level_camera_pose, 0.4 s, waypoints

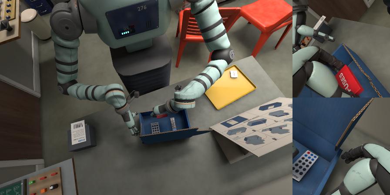R -120 693 139, 27 96 5, 9 3 -100, 81, tips 13 -11 103, 18 89 104, 3 89 105. L -7 698 188, 1 100 0, 99 -1 16, 51, tips 11 -2 105, 17 -68 109, 3 -63 106. Base. Camera 803, -10 93 37, 99 11 0
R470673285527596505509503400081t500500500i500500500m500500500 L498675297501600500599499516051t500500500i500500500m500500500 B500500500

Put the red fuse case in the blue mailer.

L495691296500600499599500514036t500489501i500496499m500510497
